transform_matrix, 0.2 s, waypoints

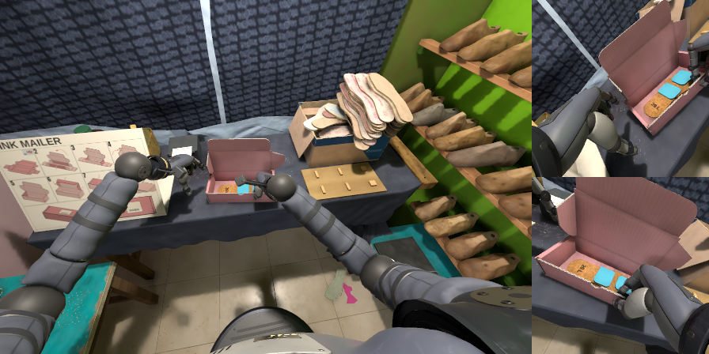R 534 -49 794, 5 30 -95, 99 -16 0, 0, tips 16 38 123, 17 49 124, 7 45 63, -10 42 56, -22 41 51. L 589 146 855, 4 -17 -98, -90 42 -11, 60, tips 15 5 124, 15 -98 126, 6 -43 74, -10 -40 66, -21 -39 59. Base. Head -10 50. Camera 126 -13 1377, 63 -11 -77, -17 -98 0
right matrix: 0.150 0.987 0.052 0.534 0.941 -0.159 0.299 -0.049 0.304 0.004 -0.953 0.794; gripper: 0.000; thumb: 0.016 0.038 0.123; index: 0.017 0.049 0.124; middle: 0.007 0.045 0.063; ring: -0.010 0.042 0.056; little: -0.022 0.041 0.051
left matrix: -0.431 -0.901 0.040 0.589 -0.892 0.419 -0.172 0.146 0.138 -0.109 -0.984 0.855; gripper: 0.060; thumb: 0.015 0.005 0.124; index: 0.015 -0.098 0.126; middle: 0.006 -0.043 0.074; ring: -0.010 -0.040 0.066; little: -0.021 -0.039 0.059
base: 0.000 0.000 0.000
head: -0.176 0.872

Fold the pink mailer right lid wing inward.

right matrix: 0.149 0.987 0.053 0.534 0.941 -0.158 0.299 -0.049 0.304 0.005 -0.953 0.793; thumb: 0.018 0.058 0.115; index: 0.021 0.031 0.115; middle: 0.007 0.044 0.063; ring: -0.010 0.043 0.056; little: -0.021 0.041 0.051
left matrix: -0.431 -0.901 0.040 0.589 -0.892 0.419 -0.171 0.147 0.138 -0.109 -0.984 0.855; gripper: 0.054; thumb: 0.015 -0.003 0.124; index: 0.015 -0.090 0.126; little: -0.021 -0.039 0.060
